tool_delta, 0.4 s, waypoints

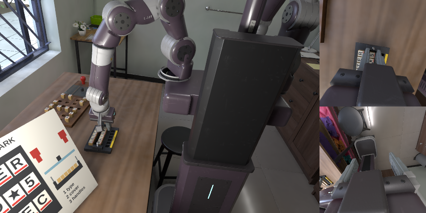R 468 382 1012, 0 100 0, 100 0 -8, 94. L -177 620 762, 2 93 37, 100 0 -7, 20. Base. Camera 661, 5 54 84, 100 -10 0

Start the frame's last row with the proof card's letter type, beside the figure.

R501500500500500500500 L503500493500498500511 B500500500
